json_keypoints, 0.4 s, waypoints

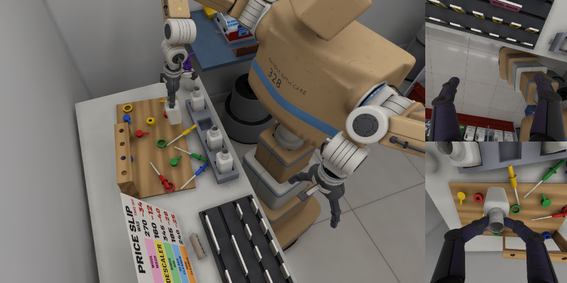R 362 -306 1037, 11 -13 -99, 44 90 -7, 20, tips 0 -18 145, 0 18 146. L 283 293 1136, 0 0 -100, 0 -100 0, 126, tips 0 75 146, 0 -74 147. Base. Camera 680 399 1876, -33 -46 -83, -81 59 0
{"right": {"points": [348.5, -290.9, 1155.5, 353.0, -324.0, 1038.6, 370.3, -288.5, 1035.9], "thumb": [0.0, -17.9, 145.2], "index": [0.0, 18.2, 145.9]}, "left": {"points": [283.0, 293.6, 1256.2, 283.0, 220.3, 1136.3, 282.9, 366.4, 1136.1], "thumb": [0.0, 74.6, 146.0], "index": [0.0, -74.0, 146.6]}, "base": [0.0, 0.0, 0.000]}

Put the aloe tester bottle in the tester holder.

{"right": {"points": [336.0, -282.6, 1171.8, 344.1, -303.9, 1053.3, 338.7, -279.3, 1051.2], "thumb": [0.0, -4.7, 140.2], "index": [0.0, -2.3, 137.9]}, "left": {"points": [283.1, 293.8, 1255.8, 283.2, 220.6, 1135.9, 283.1, 366.7, 1135.7]}}
